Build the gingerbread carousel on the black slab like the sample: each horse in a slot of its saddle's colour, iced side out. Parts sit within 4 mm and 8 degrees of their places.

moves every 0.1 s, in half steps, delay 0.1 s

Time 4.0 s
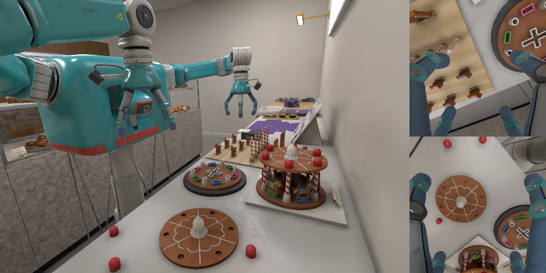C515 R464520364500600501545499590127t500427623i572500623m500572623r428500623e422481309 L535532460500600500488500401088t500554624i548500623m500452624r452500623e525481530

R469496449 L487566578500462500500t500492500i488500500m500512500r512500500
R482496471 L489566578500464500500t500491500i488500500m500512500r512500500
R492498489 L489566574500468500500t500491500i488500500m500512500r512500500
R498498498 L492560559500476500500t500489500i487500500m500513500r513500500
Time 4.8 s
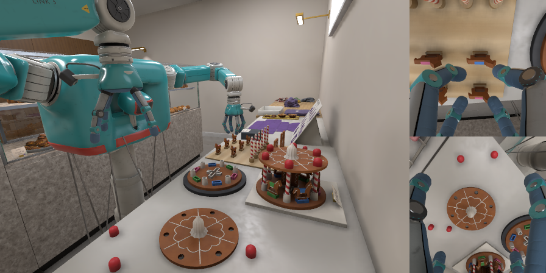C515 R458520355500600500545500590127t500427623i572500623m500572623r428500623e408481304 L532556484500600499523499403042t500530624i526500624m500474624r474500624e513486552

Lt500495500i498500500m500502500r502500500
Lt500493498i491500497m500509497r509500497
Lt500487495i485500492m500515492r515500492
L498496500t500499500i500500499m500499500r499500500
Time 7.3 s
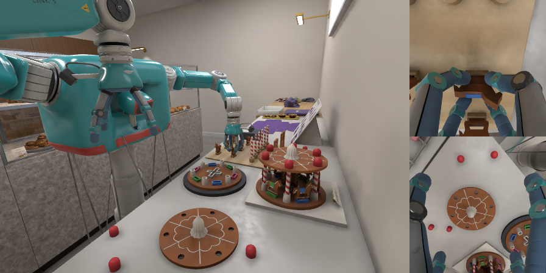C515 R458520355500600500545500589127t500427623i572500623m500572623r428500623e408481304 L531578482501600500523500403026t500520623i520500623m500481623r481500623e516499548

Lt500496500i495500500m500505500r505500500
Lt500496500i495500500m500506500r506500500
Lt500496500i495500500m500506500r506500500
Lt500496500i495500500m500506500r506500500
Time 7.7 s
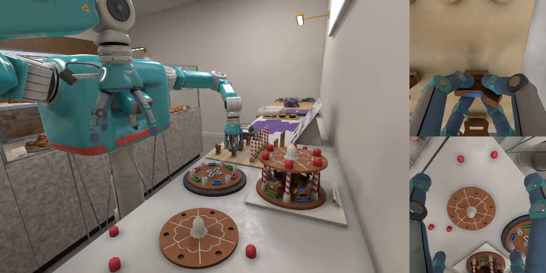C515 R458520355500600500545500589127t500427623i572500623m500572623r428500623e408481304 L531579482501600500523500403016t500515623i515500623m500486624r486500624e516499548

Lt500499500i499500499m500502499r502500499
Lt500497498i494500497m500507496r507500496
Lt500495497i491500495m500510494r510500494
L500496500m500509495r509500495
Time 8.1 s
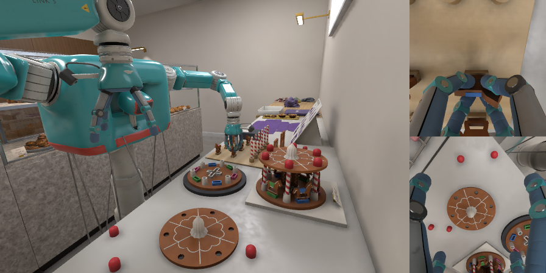C515 R458520355500600500545500589127t500427623i572500623m500572623r428500623e408481304 L531579482501600500523500403012t500514623i514500623m500488623r488500623e516499548

L500482500
L498466498
L487458488500504500500
L476458472504512501500
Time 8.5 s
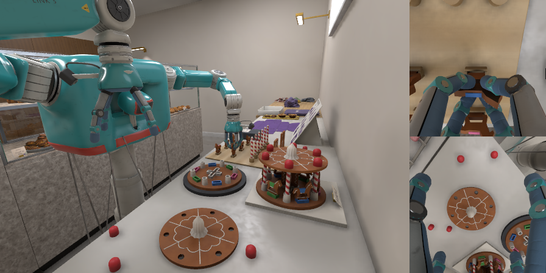C515 R458520355500600500545500589127t500427623i572500623m500572623r428500623e408481304 L531574481501600500523500403011t500514623i513500623m500489623r489500623e516497548

L464464452511532502500
L453470438515550503500
L447474431518560507500
L447476431520562508500
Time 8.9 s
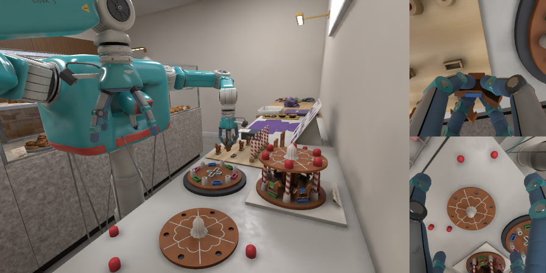C515 R458520355500600500545500589127t500427623i572500623m500572623r428500623e408481304 L523567470500600508496508400011t500514623i513500623m500489623r489500623e521498540

L447480431518562510500
L447484431517560513500
L445490432517558515500
L448496435515552513500
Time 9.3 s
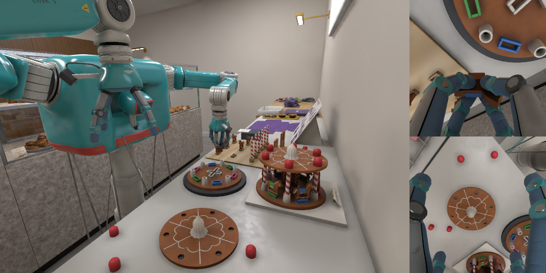C515 R458520355500600500545500589127t500427623i572500623m500572623r428500623e408481304 L511564456499597523452519415011t500514623i513500623m500489623r489500623e528501517

L462512453510532510500
L479524476505514505500
L492520491
Li492501496m501507497r507501497
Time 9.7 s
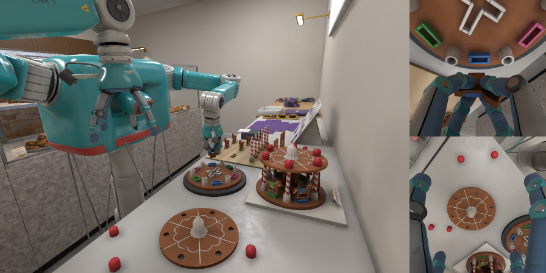C515 R458520355500600500545500590127t500427623i572500623m500572623r428500623e408481304 L504567447499596530434521428011t500514623i513500623m500489623r489500623e528505499

L498498500
hold
L498498502498498498500
L495508503494498499500
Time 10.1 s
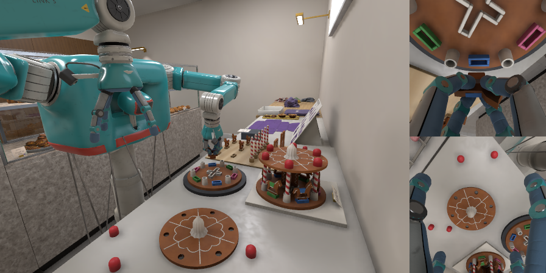C515 R458520355500600500545500589127t500427623i572500623m500572623r428500623e408481304 L504568447499596529434521428011t500513623i513500623m500488623r489500623e528505499

L491518504490498500500
L494520501
L498514498
L499508494
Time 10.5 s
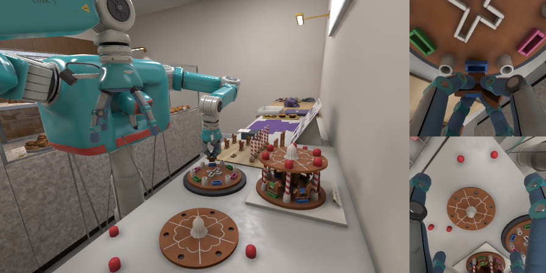C515 R458520355500600500545500589127t500427623i572500623m500572623r428500623e408481304 L503571447499597525435518426011t500513623i513500623m500488623r489500623e528507502

L498504492
L499504494496500501500
L500502498490500500500
L499500506479500498500
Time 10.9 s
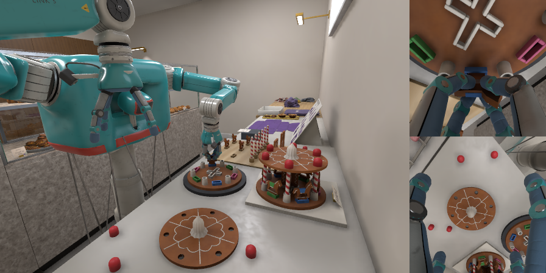C515 R458520354500600500545500589127t500427623i572500623m500572623r428500623e408481304 L503573446498597523435516426011t500514623i513500623m500488623r489500623e528508501

L498498513471500498500
L497498517469500498500e496494570
L495498517471500498500
L496498511481500498500t500495497i492501496m501507496r507501496
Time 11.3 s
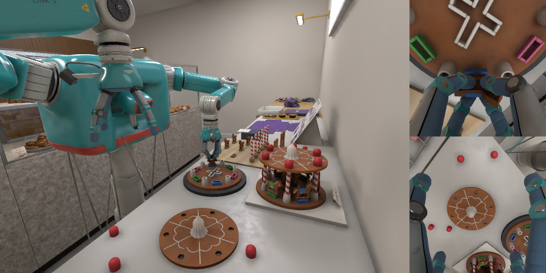C515 R458519355500600500545500589127t500427623i572500623m500572623r428500623e408481304 L503573448500600503435502424011t500514623i513500623m500488623r489500623e527508512

L497498507492500500500i492501496m501507496r507501496
Li492501496m501507496r507501496
hold
hold
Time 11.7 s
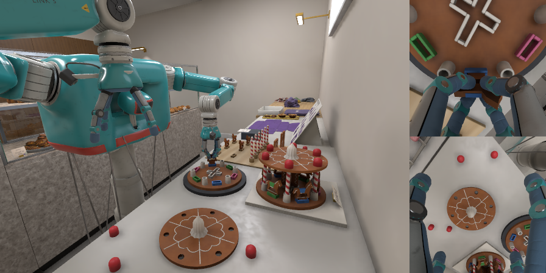C515 R458520355500600500545500589127t500427623i572500623m500572623r428500623e408480304 L503573449500600497435498424011t500513622i513500623m500488623r489500623e527508519

hold
L498504500t500496499i494501498m501506498r505501498
L498510500t500499499i498500499m500502499r502500499
L498508500t500501500i501500500m500499500r499500500
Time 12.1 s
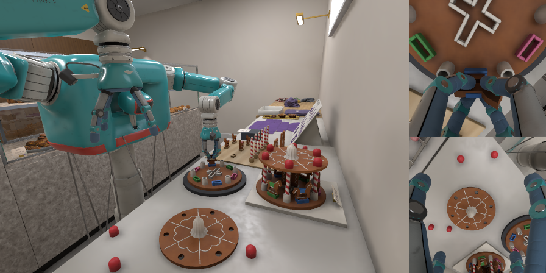C515 R458520355500600500545500589127t500427623i572500623m500572623r428500623e408480304 L503574449500600497435498424012t500513622i513500623m500488623r488500623e527508519

Lt500502500i502500500m500498500r498500500
Lt500503500i503500500m500497500r497500500
Lt500504500i504500500m500496500r496500500
Lt500513500i514500500m500484500r485500500
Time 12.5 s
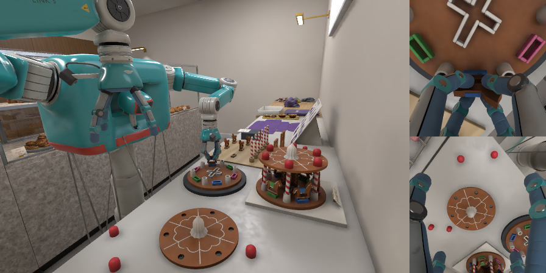C515 R458520355500600500545500589127t500427623i572500623m500572623r428500623e408480304 L503575449500600497435498424017t500516622i516500623m500486623r486500623e526509518

L500496500m500486500
L500480500i510500500
L500462502
L498446502t500501501
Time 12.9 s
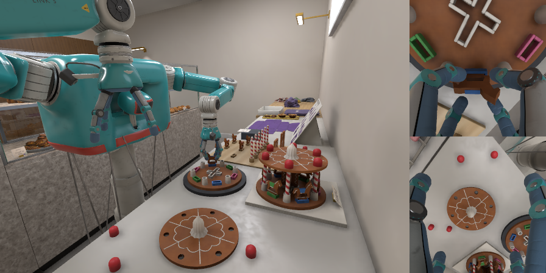C515 R458520355500600500545500589127t500427623i572500623m500572623r428500623e408480304 L503573449500600497435498424042t500528622i527500623m500473623r473500623e527508518

L500436510500498500500
L508446541500484500500
L516464576502468500500
L517480594502450502500
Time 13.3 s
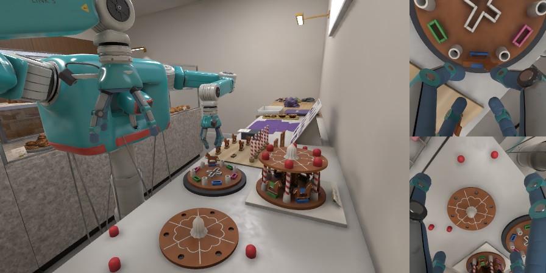C515 R458520354500600500545500589127t500427623i572500623m500572623r428500623e408480304 L505562455501600497441498419043t500529623i528500623m500471623r472500623e527501523

L519488594502438502500
L519492590502432502500
L518494588502430502500
L516496589504432501500
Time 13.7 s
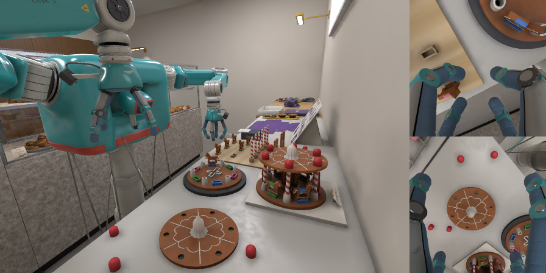C515 R458520354500600500545500589127t500427623i572500623m500572623r428500623e408480304 L509560474500600498483498401043t500528623i528500623m500471623r472500623e519494544

L518498586504438501500
L514504569502456500500
L510510547500478500500
L503508524500492500500
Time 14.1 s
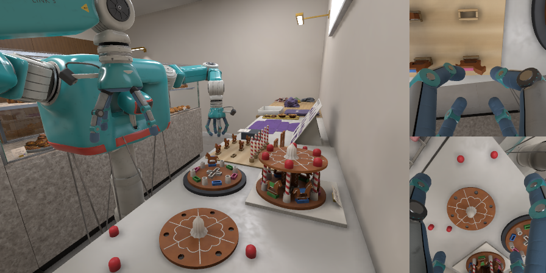C515 R458520355500600500545500589127t500427623i572500623m500572623r428500623e408480304 L513560491500600500522500402043t500528623i528500623m500471623r472500623e507486559

L502502508
hold
hold
L498514500t500495500i496500500m500504500r504500500
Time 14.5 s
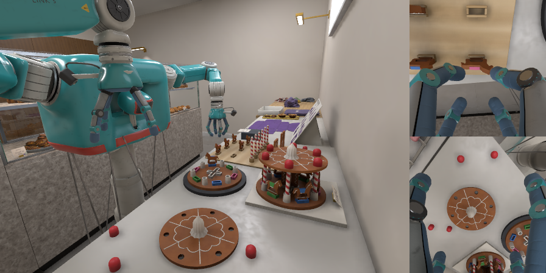C515 R458520355500600500545500589127t500427623i572500623m500572623r428500623e408480304 L513561493500600500524500403043t500528623i528500623m500471623r472500623e504484561

L498532500500502500500t500496499i496500499m500504499r504500499
L500548500t500493497i491500497m500509497r509500497e512528489
L500556500502502498500t500498500i499500500m500501500r501500500e514530491
L500548500t500496499i496500499m500505499r505500499
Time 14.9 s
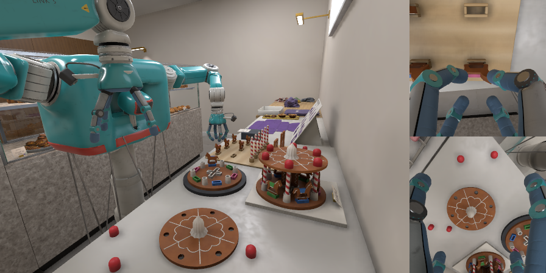C515 R458520355500600500545500590127t500427623i572500623m500572623r428500623e408481304 L513569493500600500523500403032t500523622i523500622m500477622r477500622e506488560

L498536500t500501502i501500502m500499502r499500502
L498528500t500499499i497500499m500503499r503500499
L498522500t500502501i501500501m500498501r498500501
L498512500i501500501
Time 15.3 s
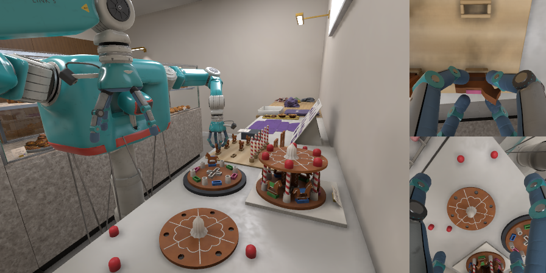C515 R458520355500600500545500589127t500427623i572500623m500572623r428500623e408481304 L513578493501600501522500403030t500522622i522500622m500478622r478500622e508494559

Lm500498501
hold
hold
Lt500495500i495500500m500505500r505500500
hold
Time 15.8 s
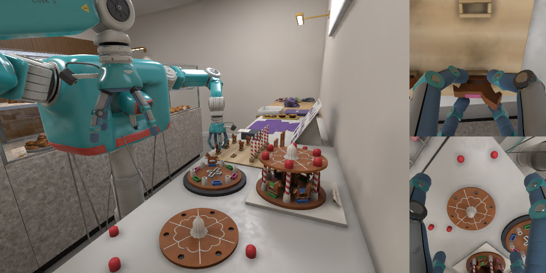C515 R458520355500600500545500589127t500427623i572500623m500572623r428500623e408481304 L513579493501600501522500403033t500523623i524500623m500476623r476500623e508495558

Lt500495500i494500500m500505500
Lt500495500i494500500m500505500r505500500
Lt500495500i494500500m500505500r505500500
Lt500495500i494500500m500505500r505500500
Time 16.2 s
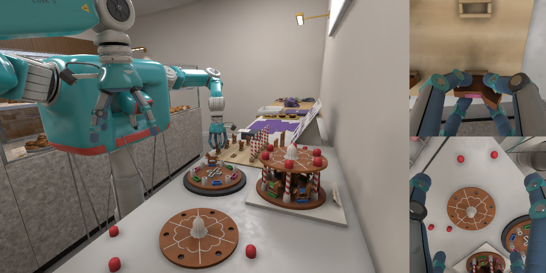C515 R458520355500600500545500589127t500427623i572500623m500572623r428500623e408481304 L513579493501600501522500403021t500517623i517500624m500482623r482500623e508495558

Lt500495500i494500500m500505500r505500500
Lt500495500i494500500m500505500r505500500
Lt500498499i497500499m500502499r502500499
Lt500496498i493500496m500506497r506500497
Lt500494496i490500494m500510495r509500495
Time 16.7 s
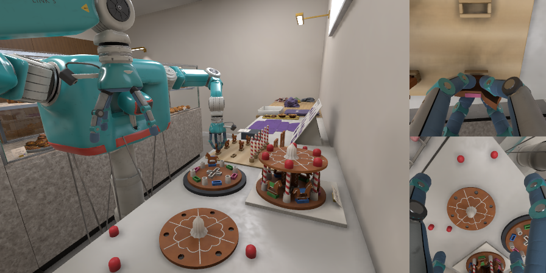C515 R458520355500600500545500589127t500427623i572500623m500572623r428500623e408481304 L513579493501600501522500403013t500512624i512500625m500486624r486500624e508495559

Li491500495
L500490500t500495497m500508496
L500474500m500508496
L500458492
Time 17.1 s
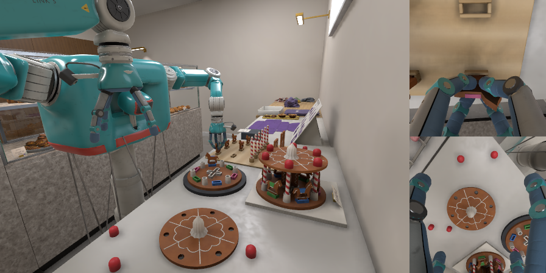C515 R458520355500600500545500589127t500427623i572500623m500572623r428500623e408481304 L513578493501600501522500403011t500511623i511500623m500487623r487500623e508494559

L501452477
L504450452501500504500
L504448428504498507500
L501448414506496509500
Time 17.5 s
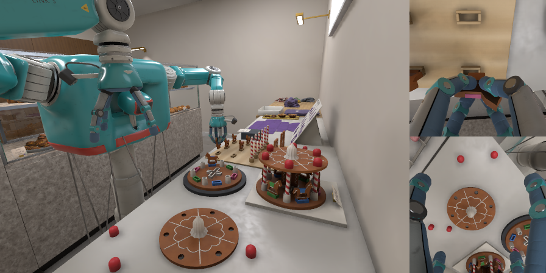C515 R458520355500600500545500589127t500427623i572500623m500572623r428500623e408481304 L514569487500600501523501403011t500512623i511500623m500487623r487500623e510492556

L493452407506496511500e559514408
L483458406506496511500
L472464406506496511500
L461474408506496511500
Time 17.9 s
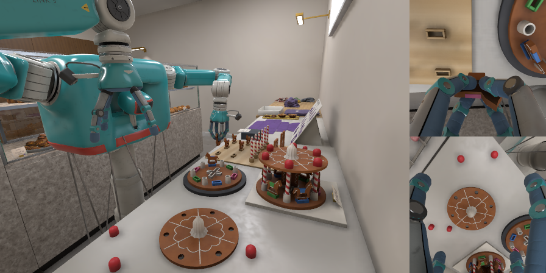C515 R458520355500600500545500589127t500427623i572500623m500572623r428500623e408480304 L512559468493600505525507403011t500512623i511500623m500487623r487500623e522495537

L451482412506496511500
L442490418506494511500
L433498422507494513500
L431518433506496511500
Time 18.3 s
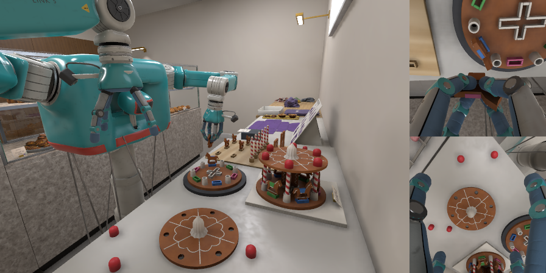C515 R458520355500600500545500589127t500427623i572500623m500572623r428500623e408480304 L502555449484598510527514405011t500512623i511500623m500487623r487500623e529500515

L434542448506498509500
L450552467503498505500
L474550485501498504500
L491536496
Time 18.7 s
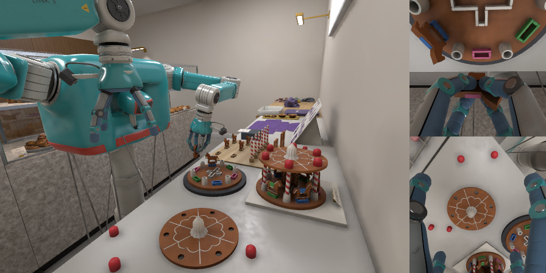C515 R458520354500600500545500589127t500427623i572500623m500572623r428500623e408480304 L489563437477596514528520406011t500512623i511500623m500487623r487500623e528508498

L498516500
hold
hold
hold
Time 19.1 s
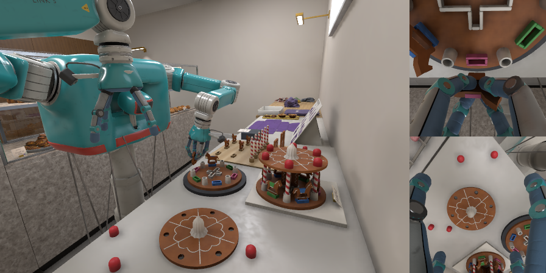C515 R458520355500600500545500589127t500427623i572500623m500572623r428500623e408480304 L488568437476596513529520406011t500512623i511500623m500487623r487500623e527511497

L500508500
L502520500502498500500
L504520499
L504514497
L505508497
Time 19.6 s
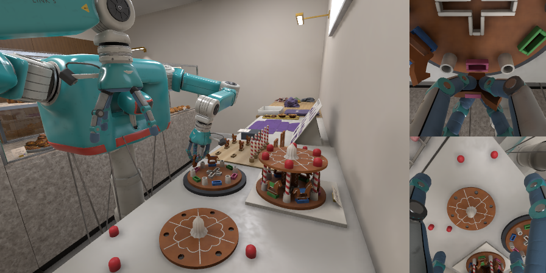C515 R458520355500600500545500589127t500427623i572500623m500572623r428500623e408480304 L488571437476596514529521407011t500512623i511500623m500487623r487500623e526513497

L505506497
L504502499497500496500
L502502500496500491500
L495500503492500481500t500496498m499508495
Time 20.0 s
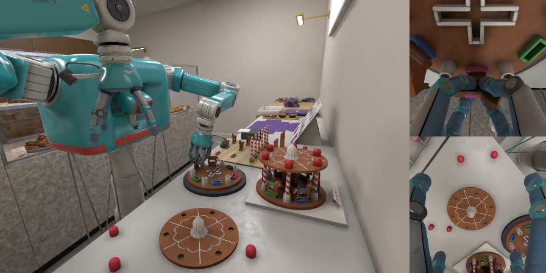C515 R458520355500600500545500589127t500427623i572500623m500572623r428500623e408480304 L490573436477596514530520407011t500512623i511500623m500487623r487500623e526514497

L487498507487500474500
L486498509486500472500
L485498507487500474500
L489498504492500483500m499508497e500496490
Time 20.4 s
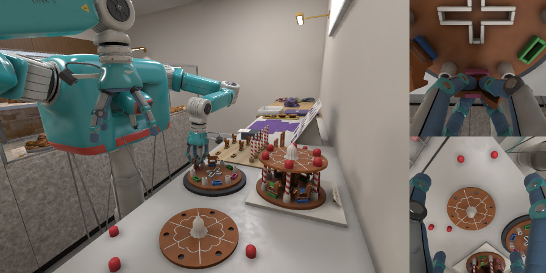C515 R458520355500600500545500589127t500427623i572500623m500572623r428500623e408480304 L488574437493600506532508406011t500512623i511500623m500487622r487500623e526513497

L493496504e501494494
L496498503500500498500
hold
L498498500
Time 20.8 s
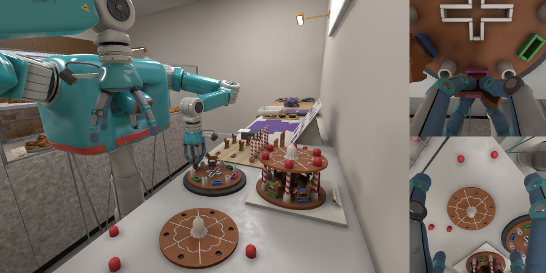C515 R458520354500600500545500589127t500427623i572500623m500572623r428500623e408480304 L487574437501600502532502405011t500512623i511500623m500487623r487500623e527512496

Lm499508496
Lt500497499i494500497m499506497r506500498
L498502500t500499499i498500499m500502499r502500499
L498508500t500501500i501500500m500499500r499500500
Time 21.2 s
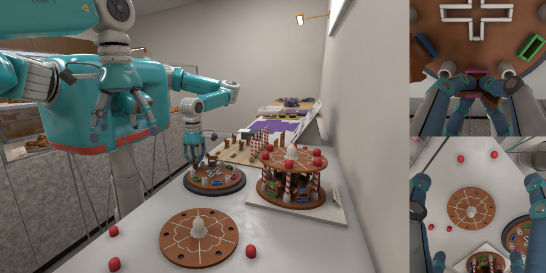C515 R458520355500600500545500589127t500427623i572500623m500572623r428500623e408480304 L487574437501600502532502405011t500512623i511500623m500487623r487500623e527512496

Lt500502500i502500500m500498500r498500500
Lt500503500i503500500m500497500r497500500
L500498502t500504500i504500500m500496500r496500500
Lt500513500i515500500m500487500r487500500
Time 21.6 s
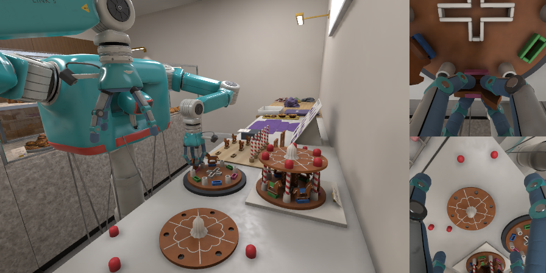C515 R458520355500600500545500589127t500427623i572500623m500572623r428500623e408480304 L487575437501600502532502405017t500515623i514500623m500484623r484500623e526513496

Lt500513500i515500500m500487500
L498494500i512500500m500490500r490500500
L498480500t500505500
L500462500
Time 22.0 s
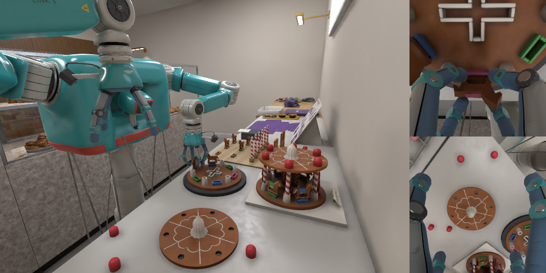C515 R458520355500600500545500589127t500427623i572500623m500572623r428500623e408480304 L487575437501600502532502405040t500527623i527500623m500473623r474500623e526513496

L503442504
L508434511
L536448536
L562468563
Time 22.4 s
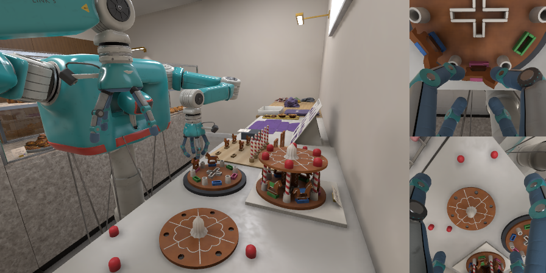C515 R458520354500600500545500589127t500427623i572500623m500572623r428500623e408480304 L488564438501600502532501405043t500529623i529500623m500472623r472500623e528506497

L574484581
L573492585500502500500
L569496586500504500500
L567496588500504500500
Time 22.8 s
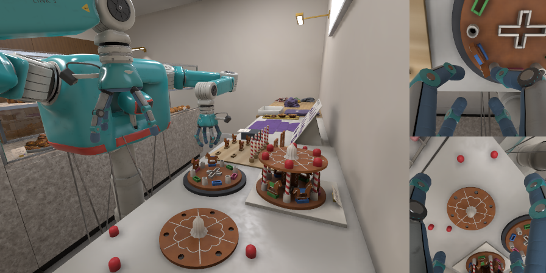C515 R458520355500600500545500589127t500427623i572500623m500572623r428500623e408480304 L503560453501600502532501405043t500529623i529500623m500472623r472500623e528499520

L564496591498504500500
L560496594498504500500e453456599
L556496595500504500500
L553494597500504500500
